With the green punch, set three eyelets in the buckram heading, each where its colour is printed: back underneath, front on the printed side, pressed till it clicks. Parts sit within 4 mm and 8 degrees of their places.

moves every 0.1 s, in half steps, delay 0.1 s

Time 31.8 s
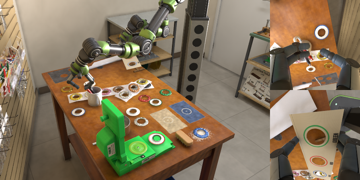C531 R485683679495600500597505523080t500449645i512546645m488546645e555663743 L432670529501600500400501492024t500521629i512480630m488480630e510634590

hold
L497518498500496500500t500502500i500498500m500498500
L487542494500490500500t500510500i500490500m500489500
L474576488500482500500t500511500i500489500m500488500
L466596483499476502500t500509500
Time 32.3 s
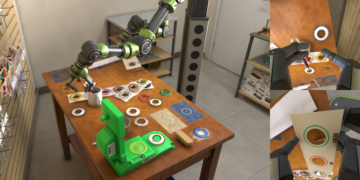C531 R485683679495600500597505524080t500449645i512546645m488546645e555663743 L431675528501600501401502489035t500527630i512475630m488475630e509633590

L469594482499478502500
L476572485499482502500
L488540492
hold
L501502503
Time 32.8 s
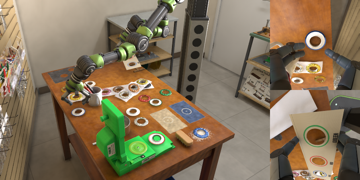C531 R485683679495600500597505524080t500449645i512546645m488546645e555663743 L425691525501600501403501476048t500533630i512469630m488468630e505628588

hold
hold
L503518502
L503536502
L503546502
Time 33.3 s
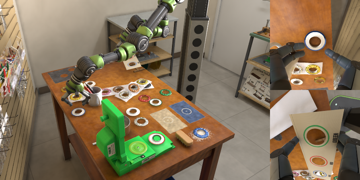C531 R485683679495600500597505524080t500449645i512546645m488546645e555663743 L425694525501600501403501475048t500533630i512468630m488468630e505628588

L502544501
L501536503
L501526503
L502514504
hold
